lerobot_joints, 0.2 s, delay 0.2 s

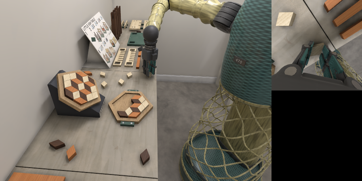R joints 122 87 45 141 81 80 -45, 436 -380 36, 0 0 -100, -99 -15 0, 30. Torso joints 601. Base. Camera 900 472 584, -33 -74 -58, -92 40 0
{"j1.pos": 122.0, "j2.pos": 87.1, "j3.pos": 44.7, "j4.pos": 140.6, "j5.pos": 80.9, "j6.pos": 80.3, "j7.pos": -44.8, "grip.pos": 27, "t1.pos": 601.0, "forward.pos": 0.0, "left.pos": 0.0, "turn_left.pos": 0.0}

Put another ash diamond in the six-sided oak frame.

{"j1.pos": 124.0, "j2.pos": 77.8, "j3.pos": 48.7, "j4.pos": 138.3, "j5.pos": 88.9, "j6.pos": 79.3, "j7.pos": -38.7, "grip.pos": 18, "t1.pos": 598.8, "forward.pos": 0.0, "left.pos": 0.0, "turn_left.pos": 0.0}
